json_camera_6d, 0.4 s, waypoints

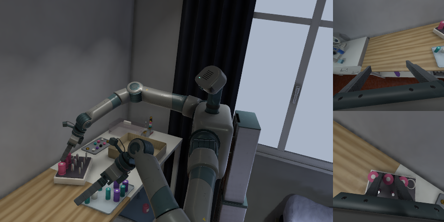R -587 260 1726, -53 80 29, -6 -38 92, 45. L -280 291 1072, -75 62 23, 19 -13 97, 128. Base. Camera 1059, 10 -93 -36
{"right": {"position": [-0.587, 0.260, 1.726], "rotation": [-0.846, -0.472, -0.250, -0.061, -0.379, 0.923], "gripper": 0.045}, "left": {"position": [-0.280, 0.291, 1.072], "rotation": [-0.632, -0.775, 0.024, 0.191, -0.126, 0.973], "gripper": 0.128}, "base": [0.000, 0.000, 0.000]}

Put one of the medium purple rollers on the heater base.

{"right": {"position": [-0.526, 0.216, 1.674], "rotation": [-0.840, -0.434, -0.327, -0.159, -0.379, 0.912], "gripper": 0.045}, "left": {"position": [-0.280, 0.291, 1.072], "rotation": [-0.631, -0.776, 0.024, 0.191, -0.125, 0.974], "gripper": 0.128}, "base": [0.000, 0.000, 0.000]}
